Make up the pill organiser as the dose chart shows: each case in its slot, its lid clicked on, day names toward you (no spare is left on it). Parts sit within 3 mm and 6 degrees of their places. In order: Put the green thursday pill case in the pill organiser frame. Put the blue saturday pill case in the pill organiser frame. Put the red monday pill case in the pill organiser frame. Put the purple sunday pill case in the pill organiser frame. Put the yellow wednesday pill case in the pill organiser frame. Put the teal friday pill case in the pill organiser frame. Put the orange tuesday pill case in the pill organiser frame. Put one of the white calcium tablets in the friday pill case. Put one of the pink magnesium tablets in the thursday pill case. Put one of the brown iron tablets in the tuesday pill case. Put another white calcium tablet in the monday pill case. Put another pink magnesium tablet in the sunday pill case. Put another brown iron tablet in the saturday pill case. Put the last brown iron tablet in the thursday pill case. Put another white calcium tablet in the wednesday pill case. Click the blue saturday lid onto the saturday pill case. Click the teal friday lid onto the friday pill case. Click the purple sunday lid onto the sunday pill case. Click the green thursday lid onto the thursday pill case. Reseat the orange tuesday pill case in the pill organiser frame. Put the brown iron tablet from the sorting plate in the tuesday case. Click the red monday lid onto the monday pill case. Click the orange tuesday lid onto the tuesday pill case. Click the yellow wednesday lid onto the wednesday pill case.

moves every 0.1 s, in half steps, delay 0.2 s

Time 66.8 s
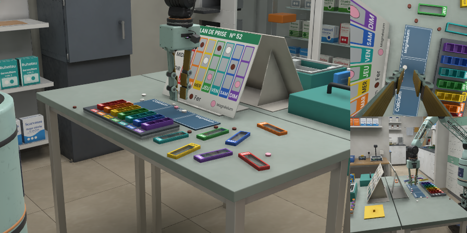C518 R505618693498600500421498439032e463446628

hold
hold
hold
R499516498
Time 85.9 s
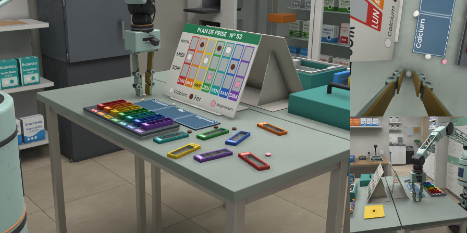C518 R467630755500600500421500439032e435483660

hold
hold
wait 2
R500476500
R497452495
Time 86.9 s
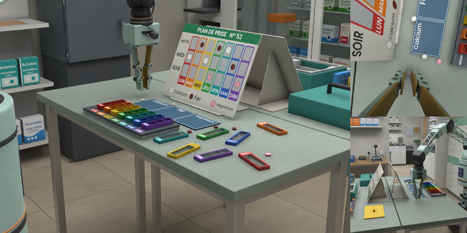C518 R465620751500600501421501439017e433468655

R455498400
R455500400
R455498400
R454500402
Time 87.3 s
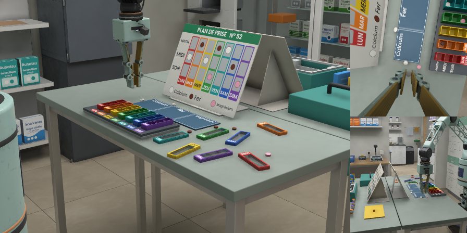C518 R457616731501600502421502439017e429448647

R455502404
R457506410
R470518430
R480526454
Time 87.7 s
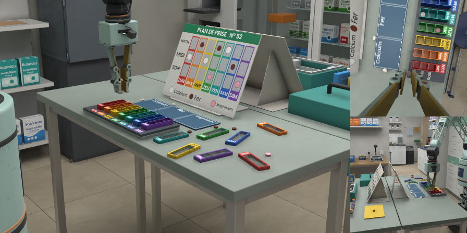C518 R447616710501600502421502439017e425436640

R491526478
R496514493
R500504500
hold
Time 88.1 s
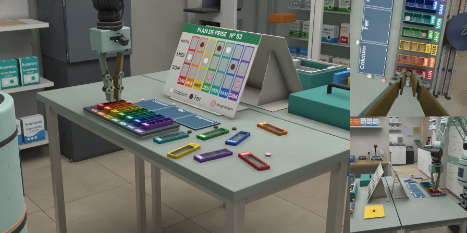C518 R443621701500600501421501439017e424436640

R500502500
hold
hold
hold
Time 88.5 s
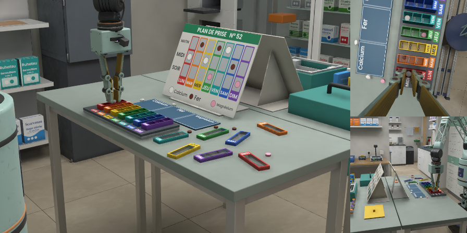C518 R443621701500600500421500439017e424437641

R500500500500500500509
hold
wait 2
R502492504
R504478513
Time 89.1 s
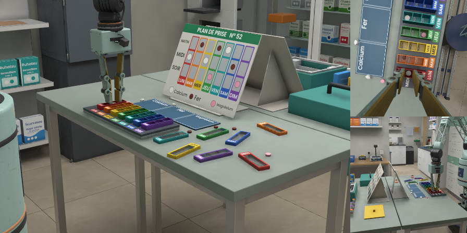C518 R443621701500600500421500439027e425437641

R512474534500500500503
R523482560
R532494578
R533500584
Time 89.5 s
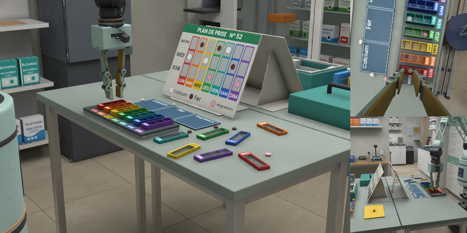C518 R445617706500600500421500439030e425438641

R529504577
R522510563
R516512541
R509512522
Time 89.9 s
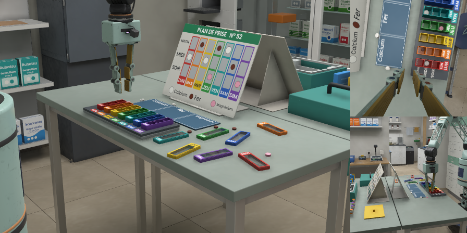C518 R452617723499600498421498439030e428448647

R503512510
hold
hold
hold
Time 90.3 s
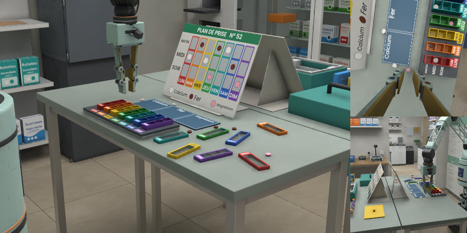C518 R453620727500600499421499439030e428451649

hold
R500518500
R500536500
R500550500
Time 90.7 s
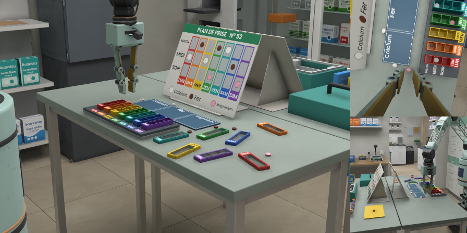C518 R453620727500600500421500439030e428452649

R500546500
R500530500
R500512500
hold
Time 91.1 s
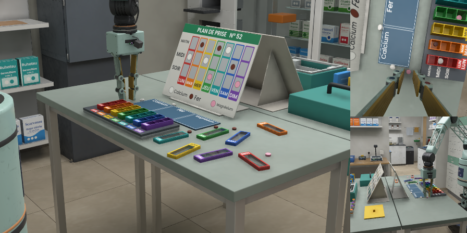C518 R453629727500600500421499439030e429458652

R500502500
hold
R500500500500500500485
hold
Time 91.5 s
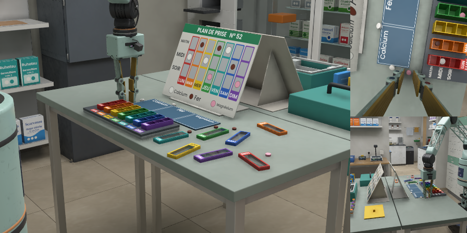C518 R453630727500600500421500439030e429458652

hold
hold
hold
hold
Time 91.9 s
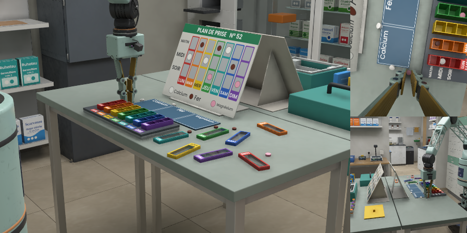C518 R453630727500600500421500439015e429458652

R500478500
R502452495
R508434471
R518438446
R524460423
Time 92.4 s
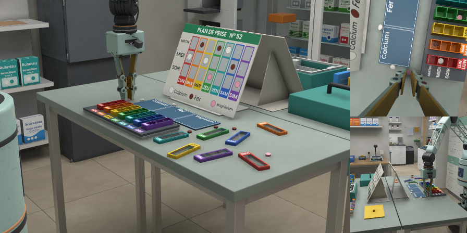C518 R453623726500600500421500439015e429451648

R528484408
R531498400
R531500400
R531498400
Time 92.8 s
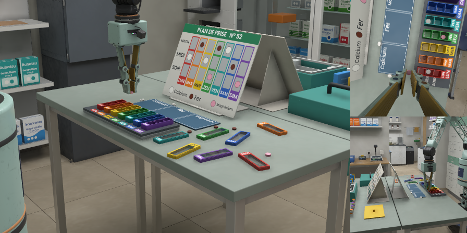C518 R459616709500600502421501439015e434438638

R531500400
R531500400
R531502400
R530500403
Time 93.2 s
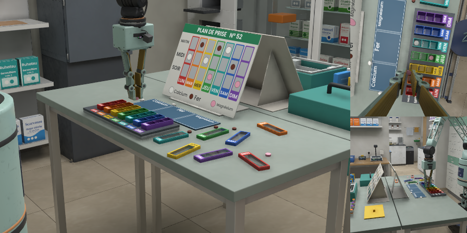C518 R466616687500600502421501439015e441430629

R530500403
R531500400
R531500400
R528502403
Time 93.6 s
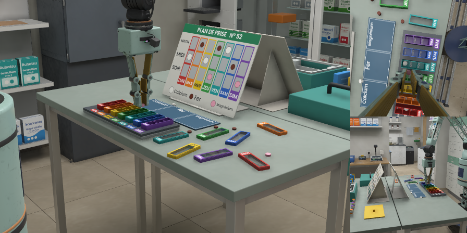C518 R472616666500600502421501438015e448424619

R527506411
R522518433
R514526457
R506524481
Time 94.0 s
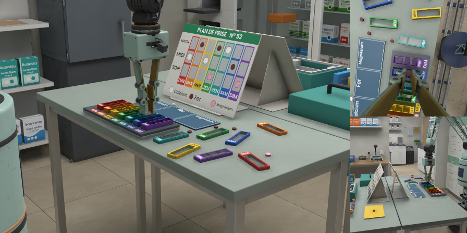C518 R479617646500600502421501439015e457422612

R502512495
R499504498
hold
hold
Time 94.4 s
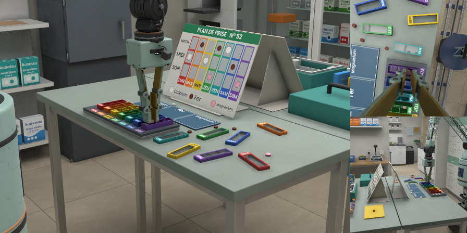C518 R480621641500600501421500438015e459424612

hold
hold
R500500500500500500509
hold
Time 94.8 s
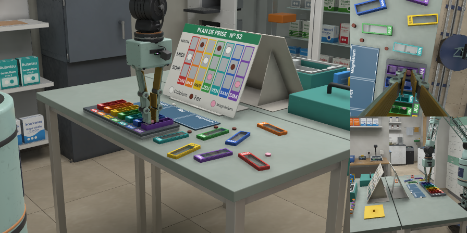C518 R480621641500600500421500439015e459424613

hold
hold
hold
hold
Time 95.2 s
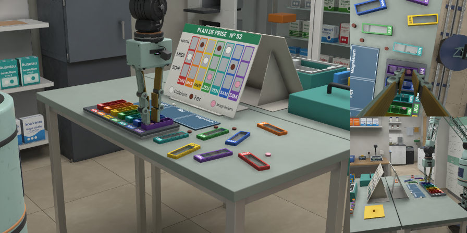C518 R480621641500600500421500439025e459424613

R505492502
R518478505
R542474508500500500503
R572482515
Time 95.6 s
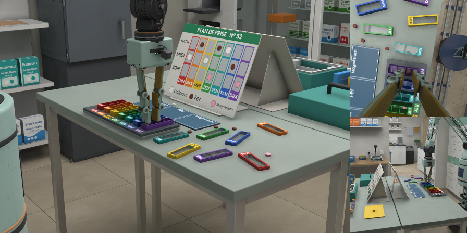C518 R481619642500600500421500438025e458423611

R592494519
R597498521
R597500521
R597502521
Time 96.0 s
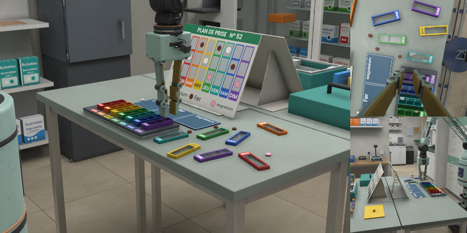C518 R499616646499600500421499438028e467425607

R597502519
R597502519
R589502518
R572508515
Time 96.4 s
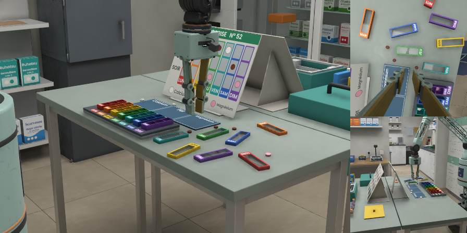C518 R520616650498600499421498438028e477433605

R550512511
R527514505
R510512502
hold
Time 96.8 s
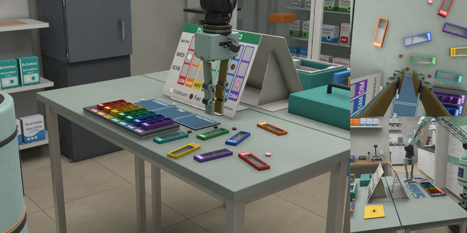C518 R532619653498600499421498438028e483439605

hold
hold
hold
hold
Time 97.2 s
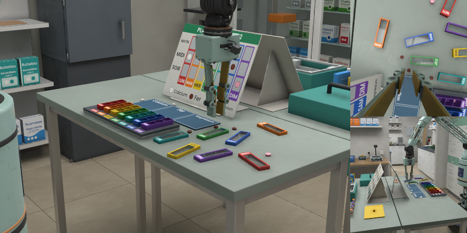C518 R532619653500600500421500438028e483439606

R500518500
R501538497
R502550499
R500546500
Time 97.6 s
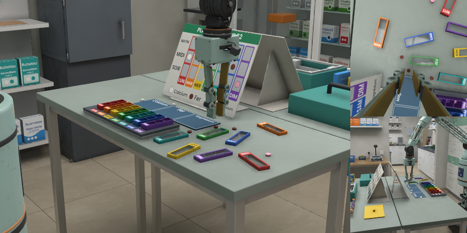C518 R532623653500600500421500438028e484441607

R500528500
R499514498
hold
hold
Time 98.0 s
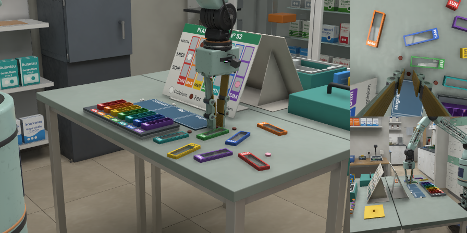C518 R532630652500600500421500438028e486446609

hold
R500500500500500500485
hold
hold
hold
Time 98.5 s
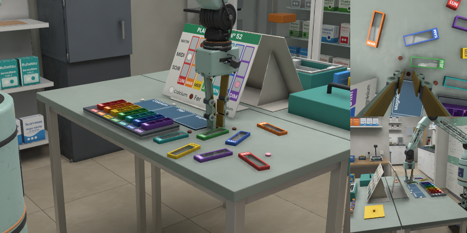C518 R532630652500600500421500438026e486446609

hold
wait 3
R500478500
R496454500
R474436502
